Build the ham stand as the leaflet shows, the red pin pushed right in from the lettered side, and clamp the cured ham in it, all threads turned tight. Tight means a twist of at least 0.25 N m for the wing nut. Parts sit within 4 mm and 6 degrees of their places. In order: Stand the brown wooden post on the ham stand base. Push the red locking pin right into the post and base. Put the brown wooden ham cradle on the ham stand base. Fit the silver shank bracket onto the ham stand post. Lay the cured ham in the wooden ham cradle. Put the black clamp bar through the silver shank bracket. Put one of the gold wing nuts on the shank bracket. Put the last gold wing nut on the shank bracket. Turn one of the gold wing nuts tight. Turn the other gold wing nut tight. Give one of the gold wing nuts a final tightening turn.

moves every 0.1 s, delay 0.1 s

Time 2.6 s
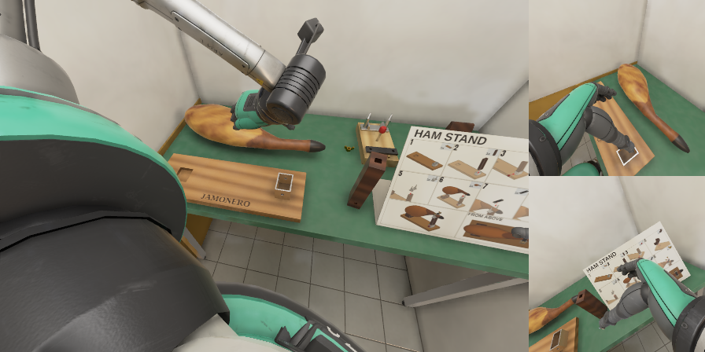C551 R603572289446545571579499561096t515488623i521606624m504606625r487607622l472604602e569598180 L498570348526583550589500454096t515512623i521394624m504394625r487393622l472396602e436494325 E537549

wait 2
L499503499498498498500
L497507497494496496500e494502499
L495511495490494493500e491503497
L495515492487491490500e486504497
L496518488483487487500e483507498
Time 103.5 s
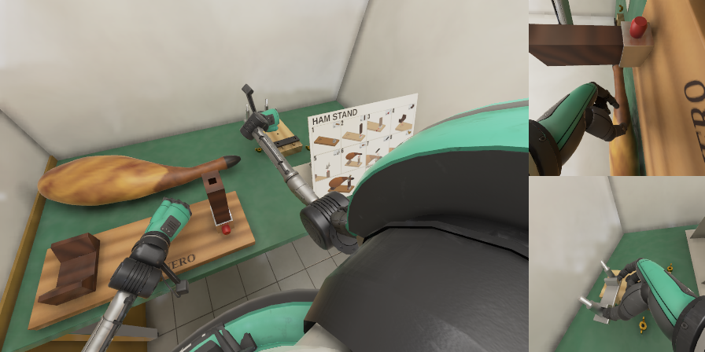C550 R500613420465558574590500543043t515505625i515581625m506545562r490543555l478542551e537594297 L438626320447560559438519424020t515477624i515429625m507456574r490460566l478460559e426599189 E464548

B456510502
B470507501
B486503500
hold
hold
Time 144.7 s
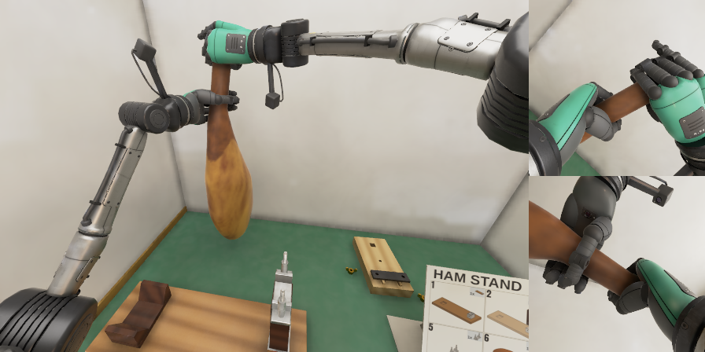C527 R471492394460516590409480464000t523539620i519549622m505544621r489545619l473588609e557499289 L480511384590496544543494410000t509465620i521448623m503456623r488447620l473406608e426573284 E496524

Re494491494 Li499512495l500503501
R508475486
hold
hold
R504474486 L497490494
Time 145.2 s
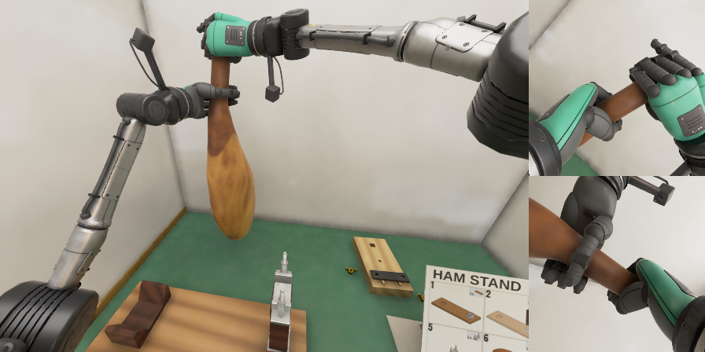C527 R471490394460516590409480464000t523539620i519549622m505544621r489545619l473588609e556500290 L480509383590496543543494410000t510466620i520448623m503457623r488448620l472410609e426573285 E496524

R504468486e495484493 L497484493e506491501
R504459485e496479494 L498475492e512484500
R506451484e495473494 L500467491t507473489i500511496r500501500l501501500e514476499
R507447484e492472494 L501463490e513472500
R506448485e491472494 L501464491e512472500
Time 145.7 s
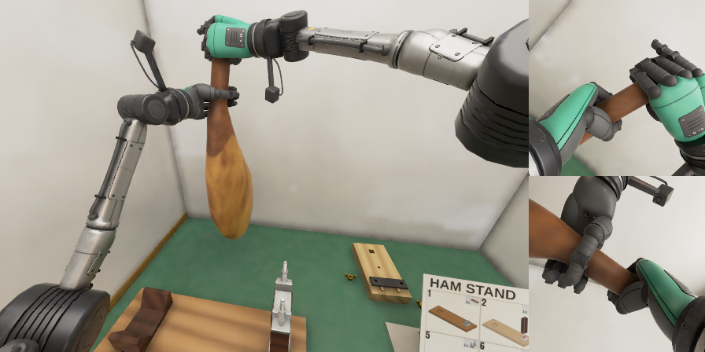C526 R471489395460516590409480463000t523539620i519549622m505544621r489545619l473588609e556503292 L480509385590496543543494410000t510466620i521447623m503457623r488448620l473410609e432573287 E496524

R506451487e492471494 L500467493e510472500
R505456488e493471494 L500471495e508474499
R505456488e493471494 L499471495t506473489r500501500l501498499e507474499
R505456487e494472495 L498471495e506475500
R505457487e495473495 L498472494e506476500
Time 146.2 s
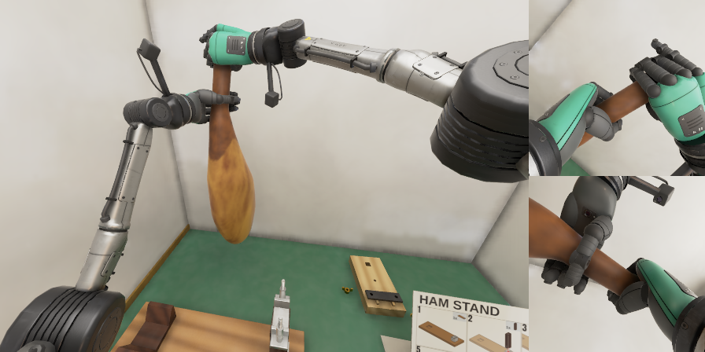C525 R471489398460516590409480463000t523539620i519549622m505544621r489545619l473588609e554506294 L480509388590496543543494410000t510466621i521447623m504457623r488449620l474410609e436574288 E496524

R505458486e494473496 L499472493e507476500
R505459486e496474496 L500474492e508478500
R506463486e499475497 L500478492e508481498
Re502485499 L501486492e507490498
Le505495500
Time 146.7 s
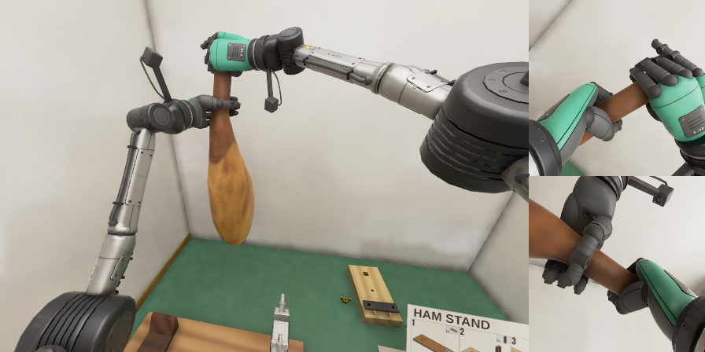C524 R470492399460516590409480463000t523539620i519549622m505544621r489545619l473588609e555510297 L480511389590496543543494410000t510466621i521447623m504457623r488449620l474410609e440576288 E496524

hold
hold
R504476487497500501500 L498490493
hold
B497500509
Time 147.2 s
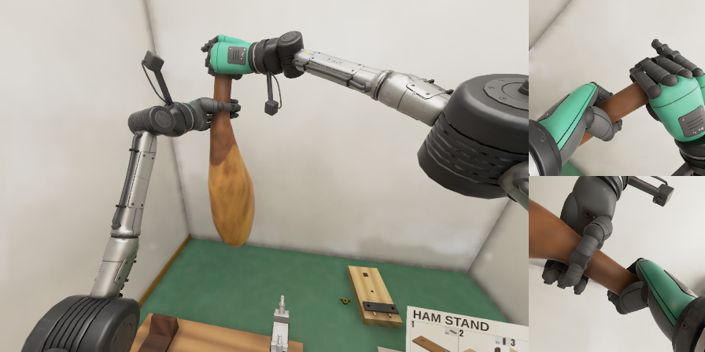C524 R470492399460516590409479463000t523539620i519549622m505544621r489545619l473588609e555511297 L480512389590496543543494410000t510466620i521447623m504457623r488449620l474410609e441576288 E496524

B490499525
B482498543
B477498556
B474498563
B474498562
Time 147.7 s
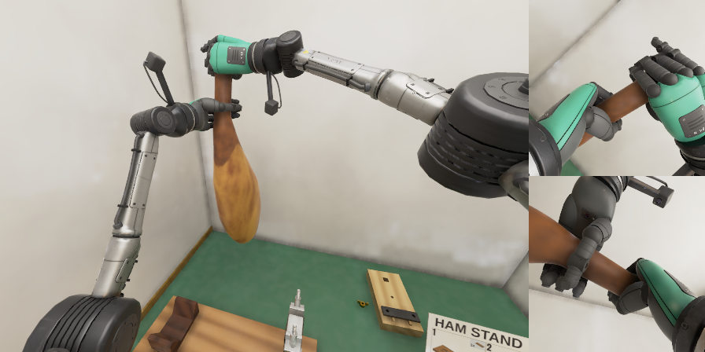C524 R470493399460516590409481463000t522539620i519549622m505544621r489546620l473588609e554510296 L480512389590496543543493410000t510466620i521447623m504457623r488449620l474410609e440576287 E496524

Li499511496r500502499l502499500 B478498553
B485499538
B493499519
R511480493 Lt509474489i498514493l498505502
hold
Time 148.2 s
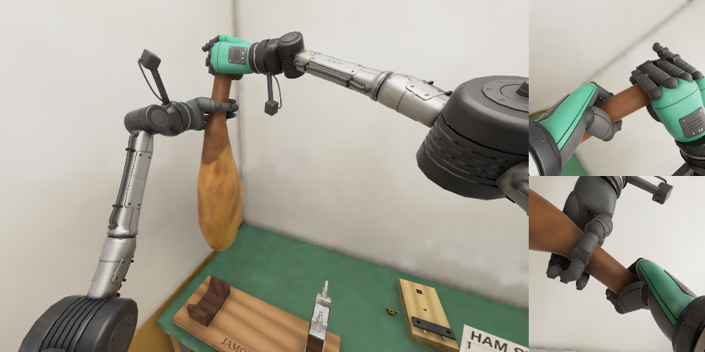C524 R471491399460516590410478463000t527539619i519548622m505544620r489545619l473588609e556511299 L478511388590497544544494410000t510466620i521447623m504457623r488450619l475408608e441576289 E496524

hold
Li501511496l501502501
Li501511496l501500500
Lt507474490
Ll501500500
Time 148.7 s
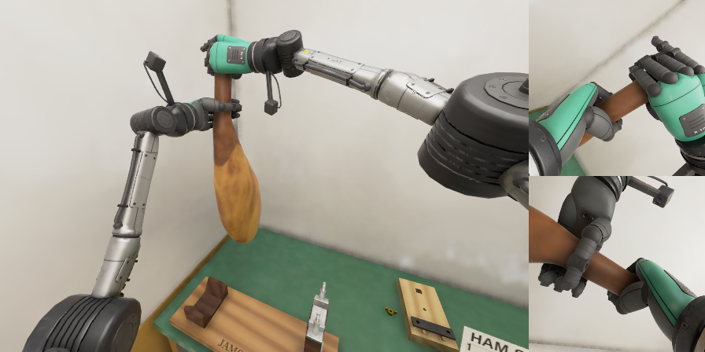C524 R470492399460516590409481463000t524539619i519549622m505544620r489546620l473588609e554510297 L480512389590496543543494410000t511465620i521448623m504457623r488451619l473410609e440576288 E496524

hold
hold
hold
R504490491501500500500 L504494493501500500500 E496506
E484524
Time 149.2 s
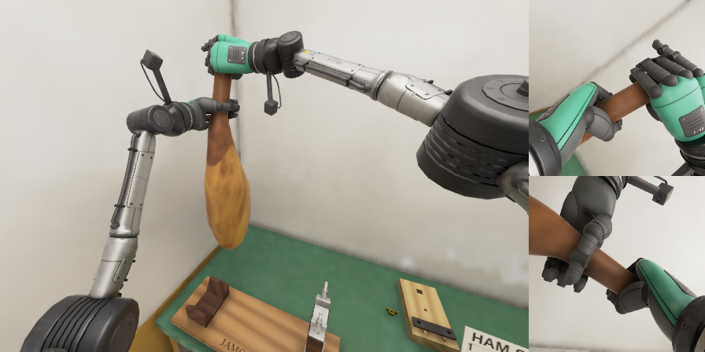C524 R470492399460514590409479463000t525540619i519549622m505544620r489545619l473588609e556512298 L479512389590497544544493410000t510465620i521448623m504457623r488451619l473409608e441576288 E496524

Ll502501500 E471544
Lt508474490i499513494l500502501 E465552
E473539
hold
L499490490
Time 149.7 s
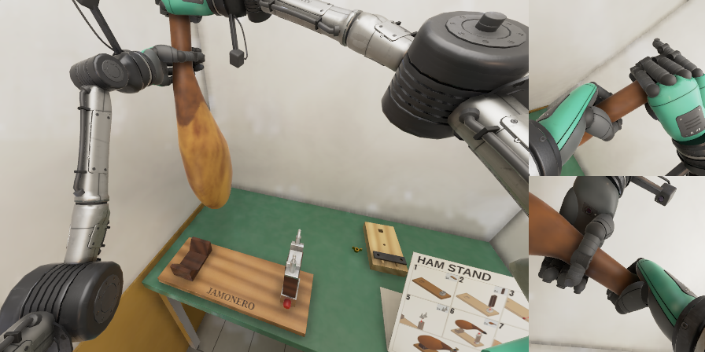C536 R447488396448513585415480451000t525540619i519549622m505544620r489545619l473588609e545507306 L458508386583495556555493417000t511465620i521448622m503457623r488451619l473410609e433572280 E488535

hold
Lt507475490
Ri501487494 Lt507476490m501505497
Rt495522490i501488494 Ll500502501
R504488488t495521490i501487494 L502492490
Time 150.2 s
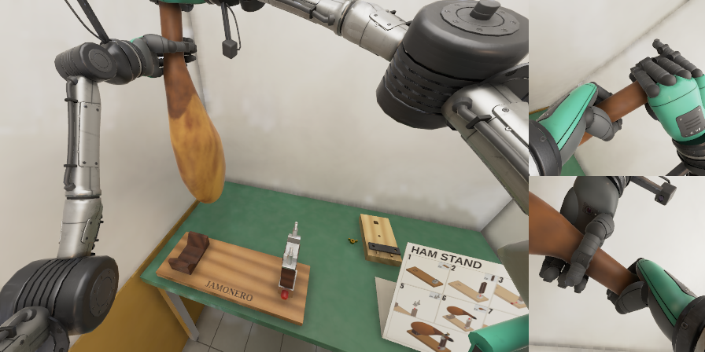C536 R446488395448513584415479451000t525540619i518548622m505544620r489545619l473588609e545507306 L457508386583496556556494417000t511465620i521448622m505456623r488451619l473409609e433572280 E488536

R501492484 L498496486t507477490m500505497e490502496
R496497479498498498500 L493501482500499501500t506475490m500507496l501501500e480507491
R491505474 L488508477500498501500e471512484
R487510470498497498500 L483514474500498501500t507475490l500501500e466516478
R486513468498497498500 L481516472500498501500e471518476
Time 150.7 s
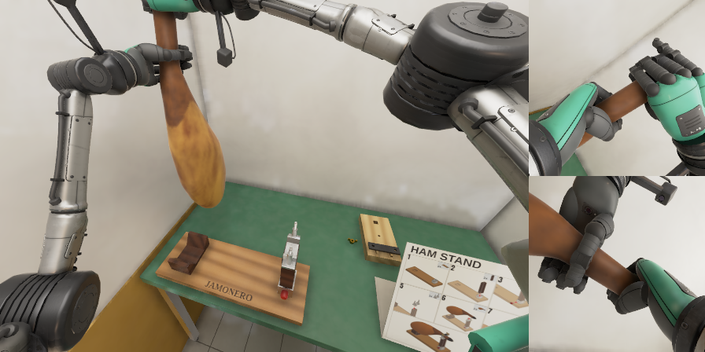C536 R441493390446512584416480449000t526540619i520549622m505544620r489546619l473588609e548508307 L453513381581495558558494418000t511465620i521448622m504457623r488451619l473411609e423577274 E488536

R485512467498496499500 L480516471500497501500e481519476
R486512467 L481516471500497501500
R486512467498497498500 L482515472500498501500
R487513467498496498500 L483516473500498501500
R487513468498496498500 L483517474500498500500
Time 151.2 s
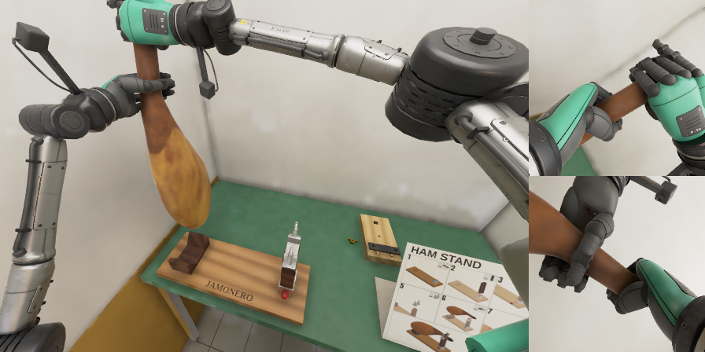C536 R432506378443512581419479446000t526540619i520549622m505544620r489546619l473588609e551514310 L443525370579496562561495421000t511465620i521448622m504457623r488451619l472412609e417588261 E488536

R487513469499496498500 L483516475501498500500
R488511470 L483514476500498500500
R491506473499497497500 L486510479500498501500
R495501477498497497500 L490504483
R500495482 L495498488
